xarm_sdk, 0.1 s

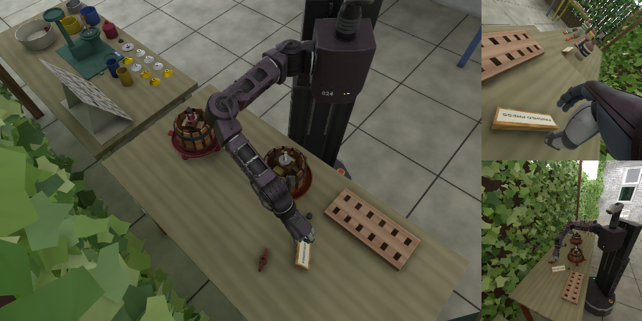R 555 -119 142, -1 -2 -100, 58 81 -2, 44, tips 12 11 105, 20 67 105, 6 68 105, -8 34 55, -18 33 49. Base. Camera 914 -204 1082, -54 -10 -83, -8 99 -7
arm.set_servo_cartesian([555.0, -119.3, 142.2, -178.7, 0.3, 144.3])
arm.set_gripper_position(465)
arm.move_thumb(12.3, 10.9, 104.6)
arm.move_index(20.2, 67.4, 104.9)
arm.move_middle(5.8, 67.9, 105.4)
arm.move_ring(-8.4, 33.8, 55.3)
arm.move_little(-17.7, 33.3, 49.4)
base.move(0.0, 0.0, 0.0)

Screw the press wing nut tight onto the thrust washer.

arm.set_servo_cartesian([580.4, -169.5, 109.0, -179.3, 0.3, 139.9])
arm.set_gripper_position(463)
arm.move_thumb(12.3, 11.0, 104.6)
arm.move_index(20.2, 66.6, 105.0)
arm.move_middle(5.7, 67.3, 105.4)
arm.move_ring(-8.7, 33.1, 55.0)
arm.move_little(-17.4, 33.3, 49.6)
base.move(-0.1, -0.1, 0.0)
